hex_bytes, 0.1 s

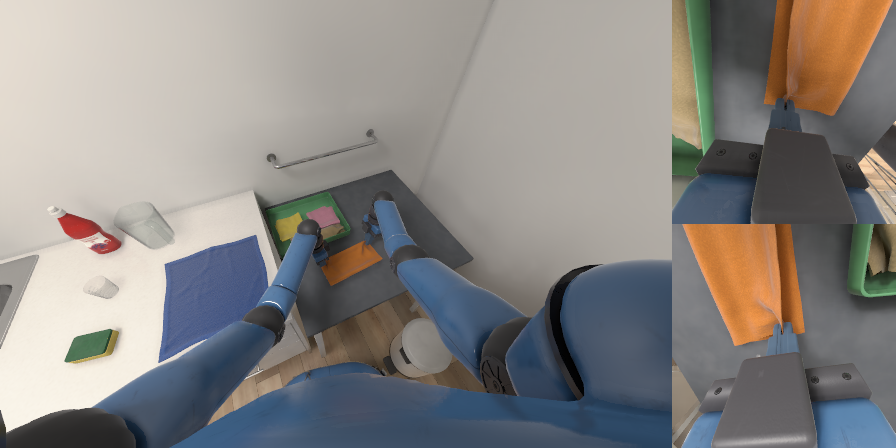R 140 818 541, -15 98 -16, -47 8 88, 2. L -58 817 436, 14 99 -1, 47 -7 -88, 2. Base. Head -10 52. Camera 1630, 0 79 61, 100 0 0

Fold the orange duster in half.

7FC81681D80F7FE803F797FD7E381A7ED804803F6D800800800800800
